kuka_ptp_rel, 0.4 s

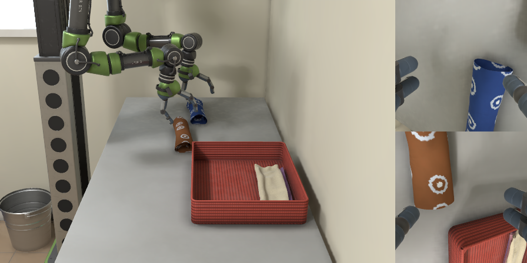R joints -18 -17 112 2 -107 11, 376 -130 945, 45 6 -89, 88 12 46, 87, tips 0 -53 146, 12 51 147, -12 52 147. L joints -19 -6 101 5 -108 24, 445 113 944, 45 3 -89, -89 -7 -45, 88, tips 0 53 146, 12 -52 146, -12 -52 147. Torso joints 815. Base. Camera 446 -1924 1587, -1 93 -37, 100 1 0

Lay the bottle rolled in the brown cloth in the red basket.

R: GRIP(87.9)
L: GRIP(88.4)
SET_base({forward -5.7, left 86.8, turn_left 0.01})
